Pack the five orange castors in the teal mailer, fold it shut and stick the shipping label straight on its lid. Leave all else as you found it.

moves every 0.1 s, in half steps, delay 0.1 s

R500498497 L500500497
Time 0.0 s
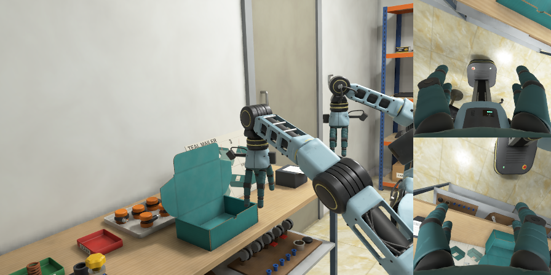C511 R615577556500600500460500408112t519434631i519566631m481566631r481434631e678559534 L534588488500600500540500592112t519566631i519434631m481434631r481566631e569563426

R500496497 L500496497
R500490497e498490501 L500490497e500492503
R502480496e500480500 L502480496e500480500
R502468496e501468502 L502468496e499466498
R502456496e501458502 L502456496e500456500
R500444497e498448501 L500444497e500450503
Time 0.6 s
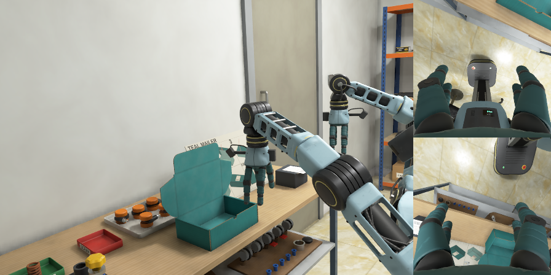C511 R615575556500600500460500408112t519434631i519566631m481566631r481434631e678557534 L534585488500600500540500592112t519566631i519434631m481434631r481566631e569560426

R502434499e494440499 L500436497e500448507
R502428499e493438497 L500430497e501450512
R500432497e496440498 L502434496e501450509
R500438497e497442500 L502438496e500448507
R500442497e498444501 L503442498e500446503
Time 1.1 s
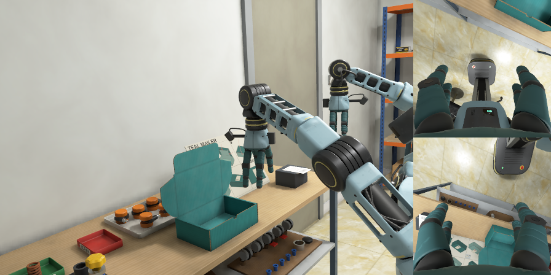C511 R615562556500600500460500408112t519434631i519566631m481566631r481434631e677545534 L533573487500600500540500592112t519566631i519434631m481434631r481566631e569550428

R502442496e500444500 L502442499e500446503
R502442496e500442500 L500442497e500446503
R502444496e500444500 L500444497e500444500
R500442497e498444501 L502442496e500444500
R500440497e498442501 L502442496e500446503
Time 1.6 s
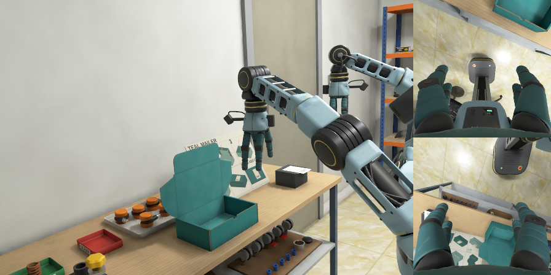C511 R615551556500600500460500408112t519434631i519566631m481566631r481434631e677534534 L534561488500600500540500592112t519566631i519434631m481434631r481566631e569539428

R500442497e498444501 L502442496e500446503
R502442496e498444501 L500442497e500448503
R502444496e500444500 L500444497e500444500
R502442496e500442500 L502444496e500442500
R500442497e498442501 L502444496e500442500
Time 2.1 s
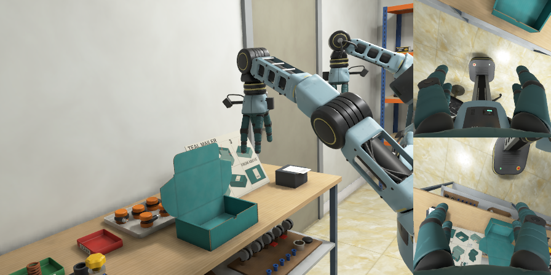C511 R615539556500600500460500408112t519434631i519566631m481566631r481434631e677522534 L533550488500600500540500592112t519566631i519434631m481434631r481566631e569527428

R500440497e498442501 L502440496e500446503
R500442497e498442501 L500442497e500446503
R500442497e498442501 L500442497e500444503
R502440496e498442501 L502442496e500444503
R502442496e498444501 L502442496e500444500
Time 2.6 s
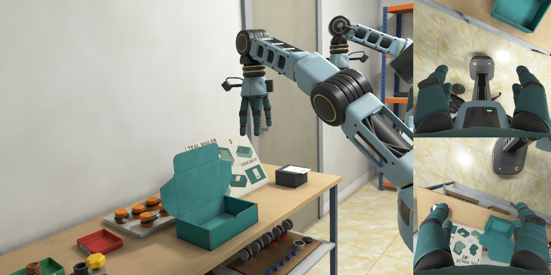C511 R615528556500600500460500408112t519434631i519566631m481566631r481434631e677510534 L533538488500600500540500592112t519566631i519434631m481434631r481566631e569516428

R502442496e498444501 L502442496e500444500
R502444496e501444502 L502444496e499442498
R500448497e502444503 L502450496e498440494
R500456497e505450504 L502458496e499440491
R500468497e502462503 L502468496e498456494
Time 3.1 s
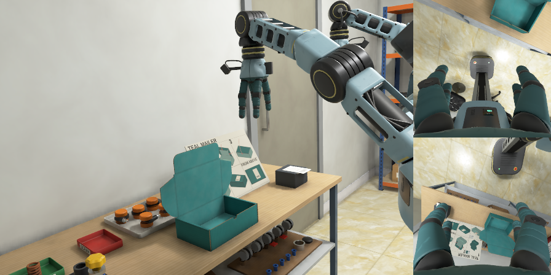C511 R615516556500600500460500408112t519434631i519566631m481566631r481434631e677499534 L534527488500600500540500592112t519566631i519434631m481434631r481566631e569504427

R502480496
hold
hold
hold
hold
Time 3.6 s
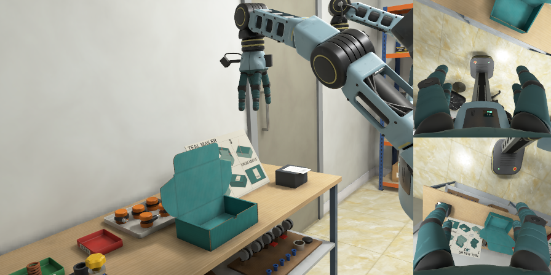C511 R615512556500600500460500408112t519434631i519566631m481566631r481434631e678494534 L534523488500600500540500592112t519566631i519434631m481434631r481566631e569498426

B502500496
B508501487
B516503475
B523504464
B530505453
B536506443
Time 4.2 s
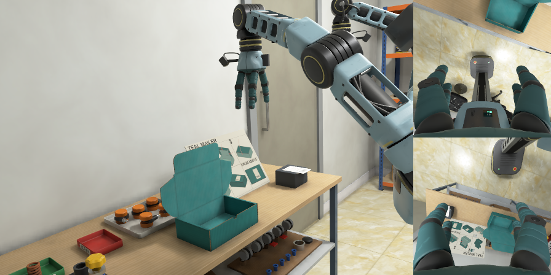C511 R617512559500600500455500411112t519434631i519566631m481566631r481434631e678494533 L532523496500600500546500589112t519566631i519434631m481434631r481566631e562498433

B542506435
B545506428
B548506423
B550506420
B552506419
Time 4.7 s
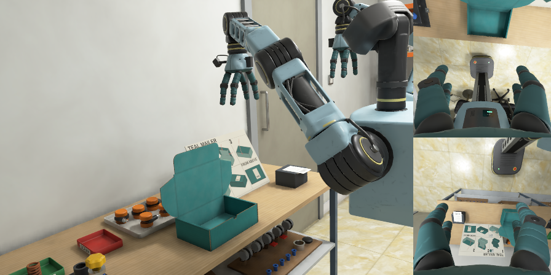C511 R625512569500600500435500424112t519434631i519566631m481566631r481434631e679494529 L527523528500600500566500576112t519566631i519434631m481434631r481566631e542498459

B551507420
B550507422
B547506426
B543505432
B538505440
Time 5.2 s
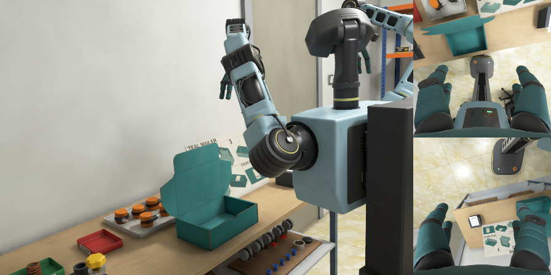C511 R637512578500600500416500446112t519434631i519566631m481566631r481434631e678494524 L531523567500600499584500554112t519566631i519434631m481434631r481566631e527498496

B532505449
B525504459
B518503471
B511502483
hold
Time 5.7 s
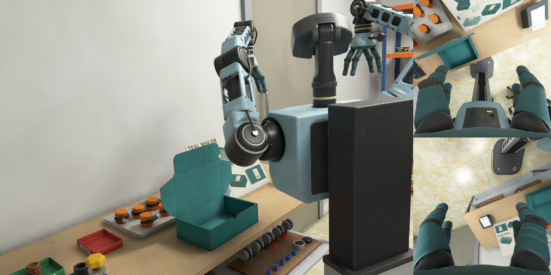C511 R646512581500600500408500462112t519434631i519566631m481566631r481434631e677494521 L540523589500600499592500538112t519566631i519434631m481434631r481566631e523498520

hold
hold
hold
hold
L494524492502508499500t500498500i500502500m500502500r500497500
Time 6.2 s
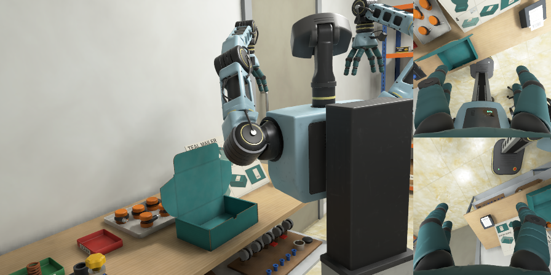C511 R647512581500600500407500463112t519434631i519566631m481566631r481434631e676494521 L541523589500600500593500537112t519566631i519434631m481434631r481566631e523498521

L492548481504516499500t500488500i500512500m500512500r500488500e443476467
L490578465506528498500t500488500i500512500m500512500r500488500e415468449
L488600455509536499500t500489500i500511500m500511500r500489500
L489616449510542498500t500489500i500511500m500511500r500489500
L488624448510544498500t500489500i500511500m500511500r500489500
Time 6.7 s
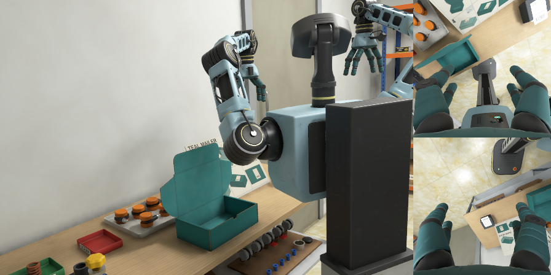C511 R647512581500600500407500463112t519434631i519566631m481566631r481434631e676494521 L540534586500600502597499526092t519554631i519445631m481445631r481554631e512494515

L488628448510546498500t500489500i500511500m500511500r500489500e424502461
L488628448509546496500t500489500i500511500m500511500r500489500e431510468
L488630448509546496500t500489500i500511500m500511500r500489500
L486630446509546496500t500489500i500511500m500511500r500489500
L486630446510546498500t500495500i500511500m500511500r500489500
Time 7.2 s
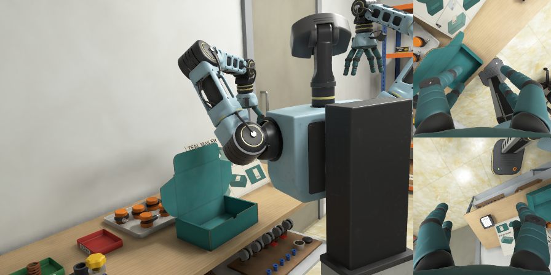C511 R647512581500600500407500463112t519434631i519566631m481566631r481434631e676494521 L537559577504600509600497494060t519537631i519461632m481461632r481539631e496494507

L486628449510546498500t500495500i500505500m500505500r500495500e452528495
L486628449509546499500t500499499e458528500
L486628449509546499500t500493498i500508498m500508498r500492498e454540508
L486628449510546498500t500499499i500502499m500501499r500498499e439562514
L486628449509546496500t500495499i500509498m500508498r500491498e429584518
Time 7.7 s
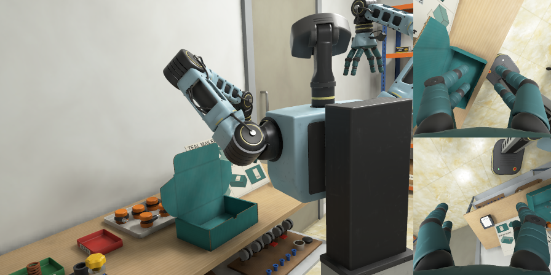C511 R646512581500600500407500463112t519434631i519566631m481566631r481434631e676494521 L534586568508599514593497463042t519529631i519470631m481470631r481530631e486499506

L487626450509544496500t500501501i500499500m500499500r500501500e424602517
L488620452509542496500r500502501e428610512
L490602461509536499500i500497501e437602505
L493578469507528500500e454584501
L495548479
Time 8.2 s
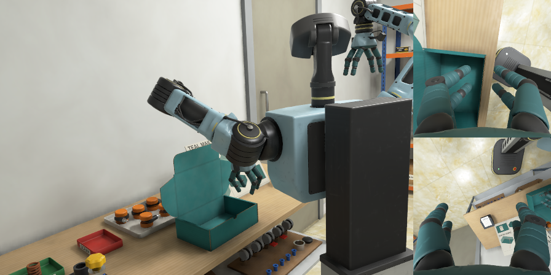C511 R646512581500600500407500463112t519434631i519566631m481566631r481434631e676494521 L532611558516597516577498437038t519528631i519473631m481473630r481527631e472518508

L496524488503508500500
hold
hold
hold
hold
hold
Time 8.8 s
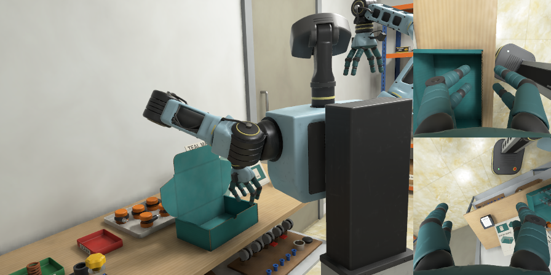C511 R646512581500600500407500463112t519434631i519566631m481566631r481434631e676494521 L531617556517597517572500431039t519528631i519472631m481472631r481528631e468525508

L500498497
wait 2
L499516498t500495500i500505500m500504501r500494500e492524503
L499536498t500489500i500511500m500510501r500489500e487542506
L499554498t500489500i500511500m500511500r500489500e485560510
L499562498t500496499i500507498m500507498r500493498e489564512
L500560500t500497500i500504500m500505500r500496500e491556511
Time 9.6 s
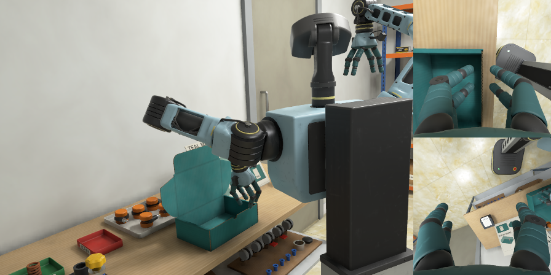C511 R646512581500600500407500463112t519434631i519566631m481566631r481434631e676494521 L531622556517597517572500431022t519519631i519480631m481479631r481520631e467530509

L500552500t500495499i500507498m500508498r500492498e493550507
L500534497t500498501i500501501m500502501r500499501
L500518497t500495499i500507498m500507498r500492498
Lt500502501i500498501m500498501r500503501
Lt500496500i500503501m500503501r500496501
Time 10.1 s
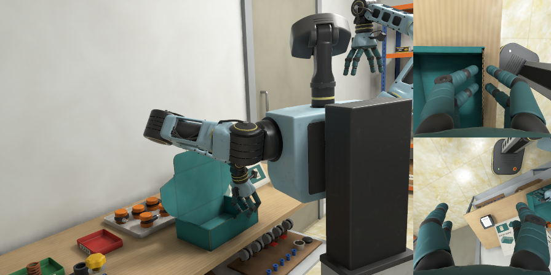C511 R646512581500600500407500463112t519434631i519566631m481566631r481434631e676494521 L531631556517597517572500431012t519514631i519486630m481486630r481513630e466539511

Lt500496500m500502501
Lt500495500i500503500m500504500r500496500
Lt500495500i500505500m500505500r500495500
Lt500496500i500505500r500494500
Lt500495500m500504500
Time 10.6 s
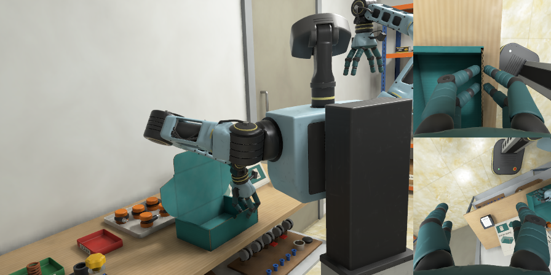C511 R646512581500600500407500463112t519434631i519566631m481566631r481434631e676494521 L532631556517597517572500431003t519509631i519489631m481490631r481509631e466540511

Lt500499499i500501499m500501499r500498499
Lt500494496i500510495m500510495r500489494
L499500498t500488494i500519490m500519490r500481489
Lt500485492i500523487m500524487r500477486
L503498500m500523487
L515498514
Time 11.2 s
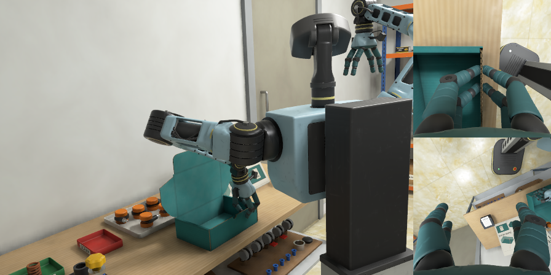C511 R646512581500600500407500463112t519434631i519566631m481566631r481434631e676494521 L532631556517597517572500431000t519506630i519492630m481492630r481506631e466540511

L532498531
L547500550t500487493
L559500559
L564498563502500499500
L565496564
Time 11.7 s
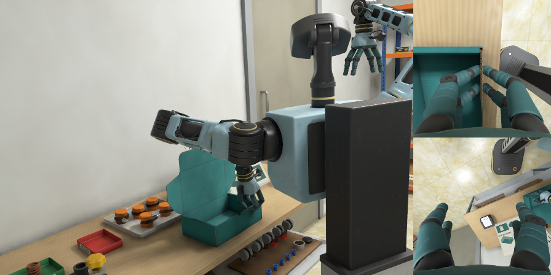C511 R646512581500600500407500463112t519434631i519566631m481566631r481434631e676494521 L538631563516597517572500431000t519506630i519492630m481493630r481506631e472541519

L564498563
L564498563
L562498564
L562498564e566510544
L559496559
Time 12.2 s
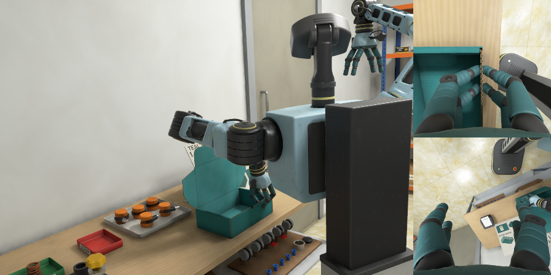C511 R646512581500600500407500463112t519434631i519566631m481566631r481434631e676494521 L551631576517597517572500431000t519506630i519492630m481493630r481506631e484544530

L550498550t500490496i500517491m500517491r500483491
L533498533t500497498i500506497m500506497r500494497
L516498516t500501500i500499500m500499500r500501500
Lt500503500i500497500m500497500r500503500
Lt500505500i500495500m500495500r500505500
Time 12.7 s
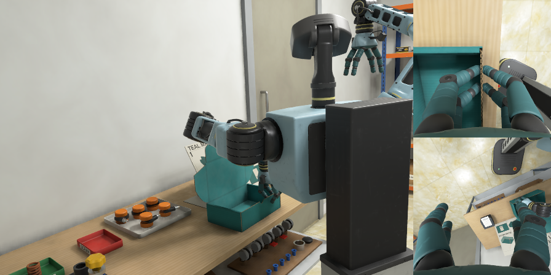C511 R647512581500600500407500463112t519434631i519566631m481566631r481434631e676495521 L560631586517597517572500431000t519507630i519491631m481492631r481508631e494546536

Lt500510500i500490500m500490500r500511500
Li500493500m500492500r500509500
Lt500506501r500506500
hold
hold
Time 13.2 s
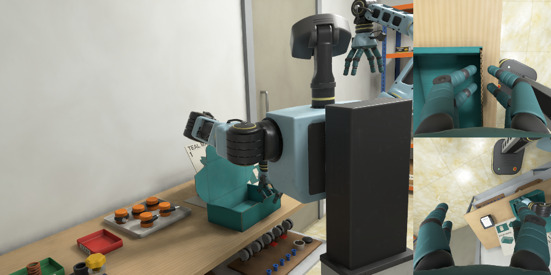C511 R647512581500600500407500463112t519434631i519566631m481566631r481434631e676495521 L560631586517597518572500431017t519517630i519483631m481483631r481517631e494546536

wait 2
L499472498
L495444496t500506500i500494500m500494500r500506500
L478418483499496498500t500518500i500482500m500482500r500518500
L456410470498494497500t500518500i500482500m500482500r500518500
L424422448498490497500i500486500
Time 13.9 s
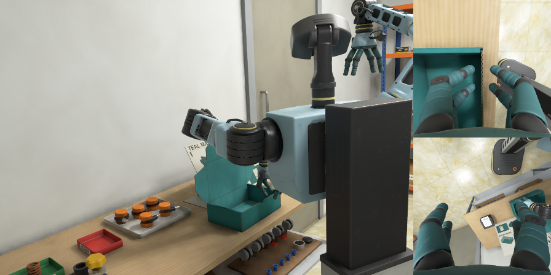C511 R647512581500600500407500463112t519434631i519566631m481566631r481434631e676495521 L559624586517597518573500431032t519525631i519477631m481476631r481524631e492542535

L399442434498486494500
L384458423497484495500
L378466417495482493500e397480389
L377468416495482493500e402488375
L377468416495482493500e410496363
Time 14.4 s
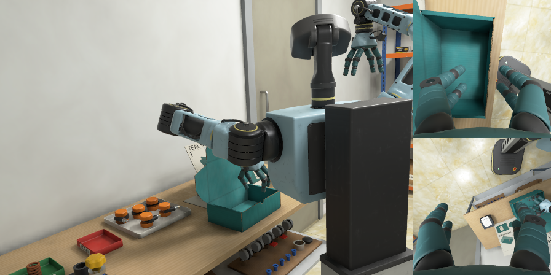C511 R646512581500600500407500463112t519434631i519566631m481566631r481434631e676495521 L541612574519596519579497438057t519537631i519463631m481464631r481537631e473535519

L377470416495482493500e423506353
L377470416495484493500e437514344
L377470416495484493500
L377470416495482493500
L377470416495482493500
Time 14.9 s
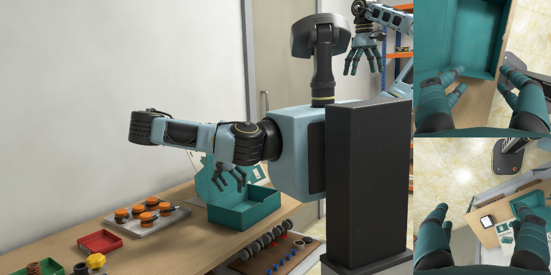C511 R646512581500600500407500463112t519434631i519566631m481566631r481434631e676494521 L516606557522596519585491448058t519537631i519463631m481463631r481537631e457536488

L376472418495482493500
L374472422495480493500
L370474427497478495500
L364476439498476497500
L361480451500472497500
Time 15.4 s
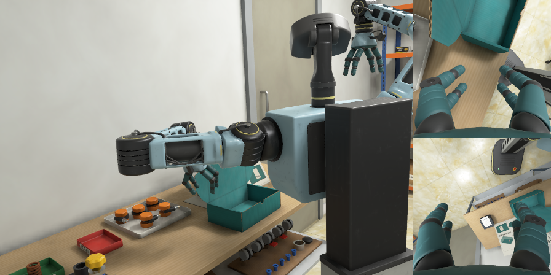C511 R646512581500600500407500463112t519434631i519566631m481566631r481434631e676494521 L491600542524595521591486460058t519537631i519463631m481463631r481537631e457547457

L356486472504468499500e524534444
L356494494507464500500
L364504525514460502500
L374514554516458506500
L392522583520456508500
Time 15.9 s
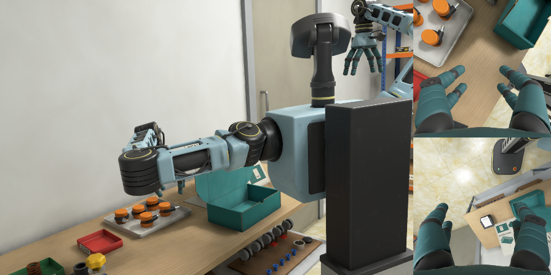C511 R646512581500600500407500463112t519434631i519566631m481566631r481434631e676494521 L463597538521593530597485480058t519537631i519463631m481463631r481537631e461552446

L410530605521458509500
L429534621522460511500
L443538628524462513500
L457540633525464514500
L469542637525466514500e490468610
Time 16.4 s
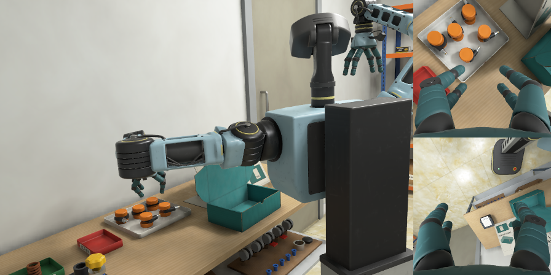C511 R646512581500600500407500463112t519434631i519566631m481566631r481434631e676494521 L444603559505589545599491506058t519537631i519463631m481463631r481537631e456546459

L475542638522468514500e496476623
L478540638522468514500e503492630
L479542640522468514500
L481544640525470514500
L483544639525470514500
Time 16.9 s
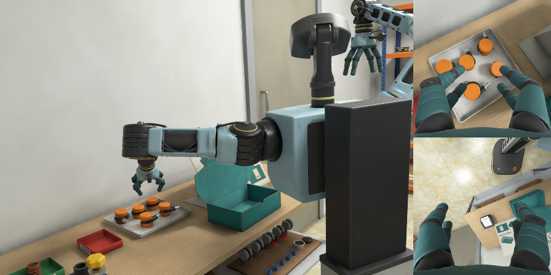C511 R646512581500600500407500463112t519434631i519566631m481566631r481434631e676494521 L437611587486581556596497528058t519537631i519463631m481463631r481537631e455543483

L484540634522472514500
L489534616520476511500
L491528592516480508500
L496518557
hold
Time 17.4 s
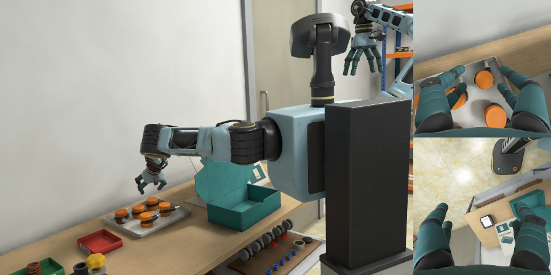C511 R646512581500600500407500463112t519434631i519566631m481566631r481434631e676494521 L434619610470573562590499543058t519537631i519463631m481463631r481537631e464549508

hold
hold
hold
L500498500501500502500
hold
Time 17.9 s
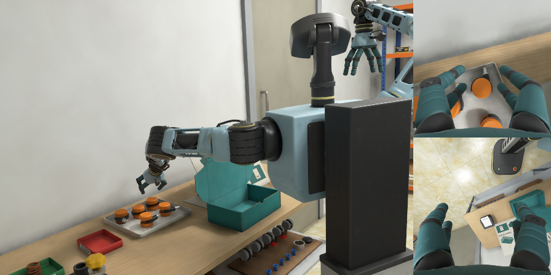C511 R646512581500600500407500463112t519434631i519566631m481566631r481434631e676494521 L433620616467570563588500547058t519537631i519463631m481463631r481537631e466551512

hold
hold
L502508499500494500500
L500518500499490498500
L498526501497488500500
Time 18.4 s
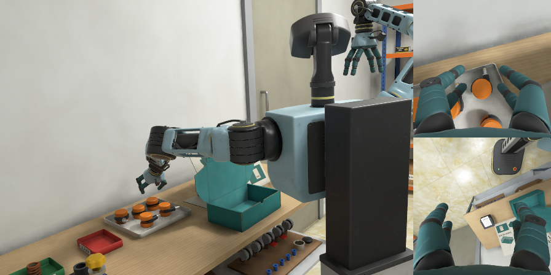C511 R646512581500600500407500463112t519434631i519566631m481566631r481434631e676494521 L433620616466569563588500548058t519537631i519463631m481463631r481537631e466552512

L498530501496488498500
L498536501
L499540498
L500538497
L500528497
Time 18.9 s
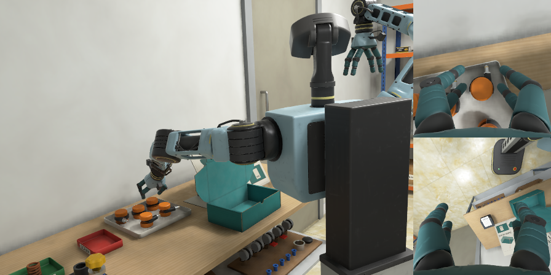C511 R646512581500600500407500463112t519434631i519566631m481566631r481434631e676494521 L432627617463571560585500553058t519537631i519463631m481463631r481537631e470556516

L502518499
L502510499
hold
hold
hold
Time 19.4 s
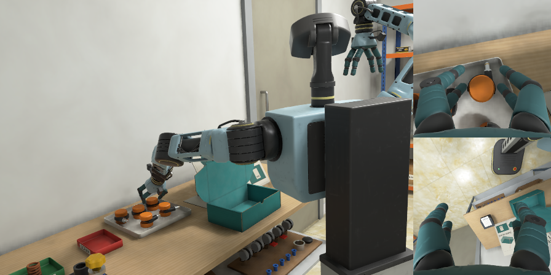C511 R646512581500600500407500463112t519434631i519566631m481566631r481434631e676494521 L432631617463571559585500553058t519537631i519463631m481463631r481537631e471558517

Lt500495500i500505500m500505500r500495500
hold
Lt500495500i500505500m500505500r500495500
Lt500499500i500501500m500501500r500499500
Lt500493499i500510499m500510499r500490499
Lt500486497i500520495m500521495r500479495
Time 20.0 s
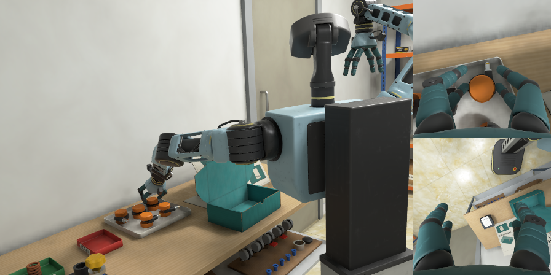C511 R646512581500600500407500463112t519434631i519566631m481566631r481434631e676494521 L432631617462571559585500553048t519532631i519467631m481467631r481532631e471558517

Lt500483495i500526492m500527492r500473492
Lt500504501i500495501m500501500r500499500
hold
Lm500501501
hold
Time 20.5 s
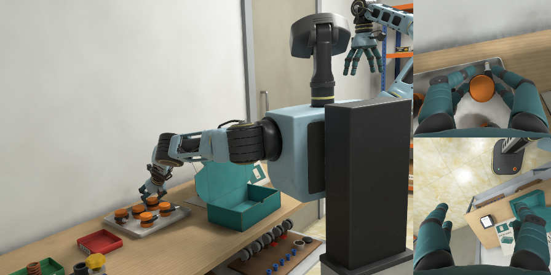C511 R646512581500600500407500463112t519434631i519566631m481566631r481434631e676494521 L432631617462571559585500553032t519526630i519478630m481469631r481531631e471558517

Lt500501500m500503500
Li500499500r500497499
Lm500504500
Lr500496499
hold
Lm500504499r500495499
hold
Lm500505499
Lm500505499r500495500
Lr500494500
L502498496m500506499
